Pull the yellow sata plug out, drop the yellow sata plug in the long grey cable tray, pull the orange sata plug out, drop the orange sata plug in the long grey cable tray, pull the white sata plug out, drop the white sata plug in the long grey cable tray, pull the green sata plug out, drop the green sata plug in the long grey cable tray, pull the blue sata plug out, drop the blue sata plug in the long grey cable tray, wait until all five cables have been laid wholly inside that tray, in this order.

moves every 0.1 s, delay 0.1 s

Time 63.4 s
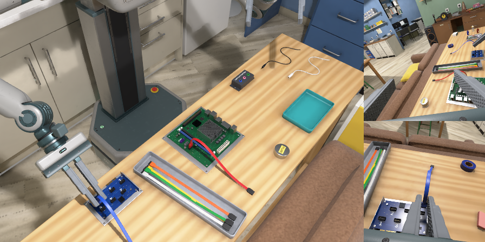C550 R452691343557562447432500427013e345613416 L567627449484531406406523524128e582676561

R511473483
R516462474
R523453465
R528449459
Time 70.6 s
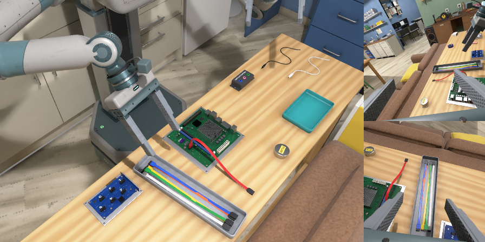C550 R493664374550579464442500419090e375617397 L567627449484531406406523524128e582676560

R503481499495500493500
hold
hold
hold
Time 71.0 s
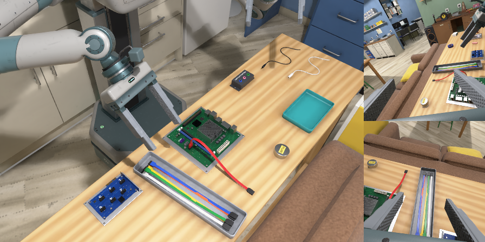C550 R494658373556572460441500419090e371616399 L567627449484531406406523524128e582676560

hold
hold
hold
hold
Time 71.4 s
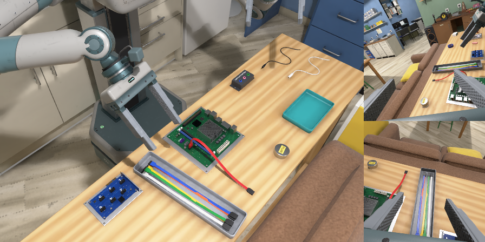C550 R494658373556572460442500419090e371616399 L567627449484531406406523524128e582676560

hold
hold
hold
hold
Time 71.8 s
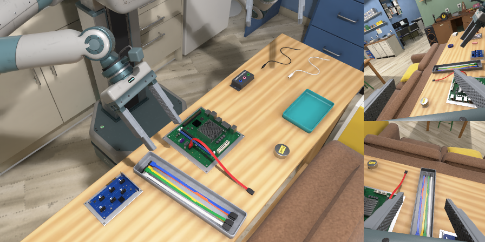C550 R494658373556572460442500419090e371616399 L567627449484531406406523524128e582676560

hold
hold
hold
hold
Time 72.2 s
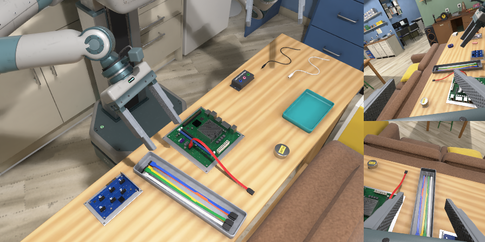C550 R494658373556572460442500419090e371616399 L567627449484531406406523524128e582676560

hold
hold
hold
hold
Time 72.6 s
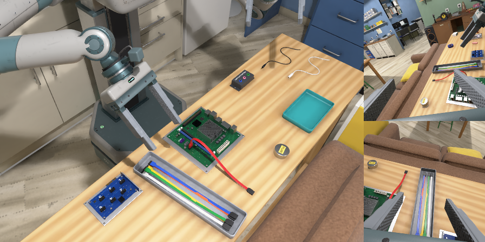C550 R494658373556572460442500419090e371616399 L567627449484531406406523524128e582676560

hold
hold
hold
hold
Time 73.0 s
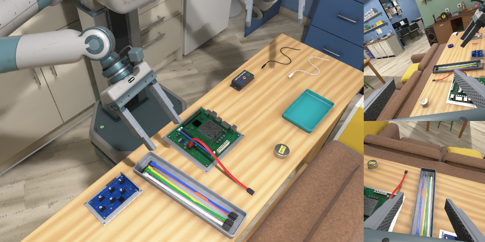C550 R494658373556572460442500419090e371616399 L567627449484531406406523524128e582676560

hold
hold
hold
hold
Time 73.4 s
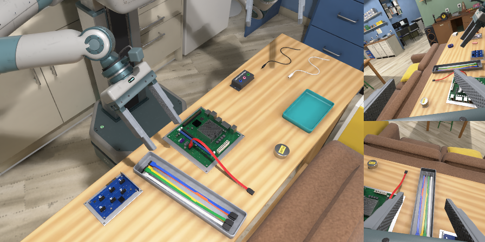C550 R494658373556572460442500419090e371616399 L567627449484531406406523524128e582676560

done
